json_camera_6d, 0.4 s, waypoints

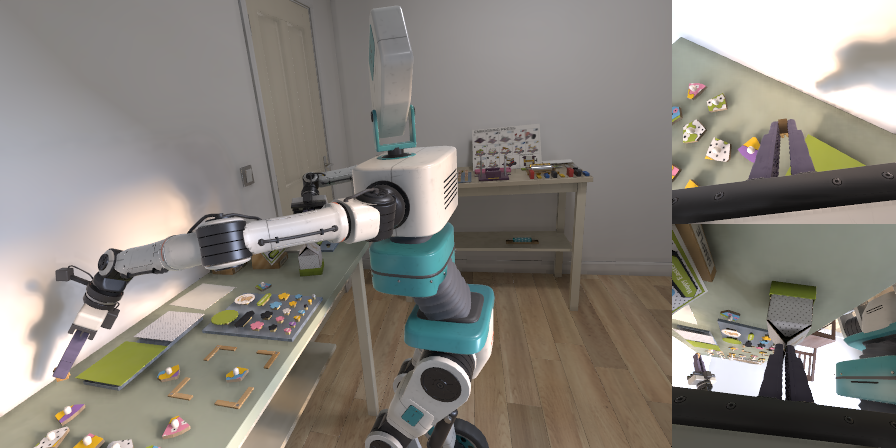R -98 40 1309, 0 79 -61, 99 -10 -12, 5. L -585 311 807, -49 87 5, -33 -24 91, 13. Base. Camera 1377, -12 -95 -29
{"right": {"position": [-0.098, 0.040, 1.309], "rotation": [0.154, 0.606, 0.781, 0.988, -0.096, -0.120], "gripper": 0.005}, "left": {"position": [-0.585, 0.311, 0.807], "rotation": [-0.806, -0.436, -0.401, -0.327, -0.237, 0.915], "gripper": 0.013}, "base": [0.000, 0.000, 0.000]}

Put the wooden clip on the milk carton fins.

{"right": {"position": [-0.098, 0.040, 1.308], "rotation": [0.154, 0.604, 0.782, 0.988, -0.097, -0.120], "gripper": 0.007}, "left": {"position": [-0.520, 0.266, 0.870], "rotation": [-0.851, -0.487, -0.194, -0.054, -0.286, 0.957], "gripper": 0.010}, "base": [0.000, 0.000, 0.000]}
